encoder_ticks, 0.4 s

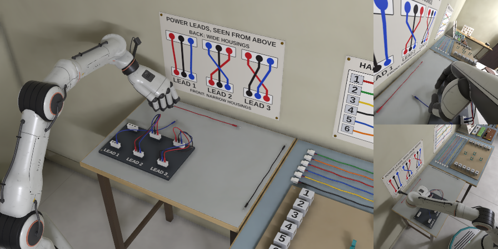R joints -31 35 70 -66 88 88, 730 232 907, 18 8 -98, 37 -93 0, 5, tips 24 48 155, 25 86 157, 9 61 105, -14 57 94, -30 56 85. Torso joints 380. Base. Camera -67 -1007 2030, 45 62 -64, 78 -62 -6
1699,2451,2849,1302,3048,3053,5,24,48,155,25,86,157,9,61,105,-14,57,94,-30,56,85,380,0,0,2048

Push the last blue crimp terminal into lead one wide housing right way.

1699,2454,2855,1300,3036,3062,5,24,48,155,25,86,157,8,62,105,-14,57,94,-30,56,84,380,0,0,2048
